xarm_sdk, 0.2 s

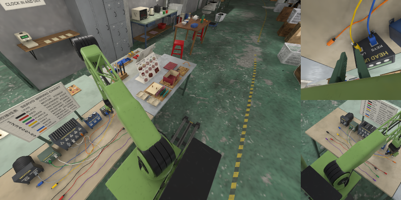R 766 -188 73, 34 -10 -94, 31 95 0, 24. Base. Camera -12 133 1062, 40 -52 -75, -79 -61 0
arm.set_servo_cartesian([766.4, -187.7, 73.1, 179.7, 20.7, 162.1])
arm.set_gripper_position(197)
base.move(0.0, 0.0, 0.0)

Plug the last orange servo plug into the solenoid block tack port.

arm.set_servo_cartesian([761.3, -197.5, 71.2, 180.0, 20.6, 149.6])
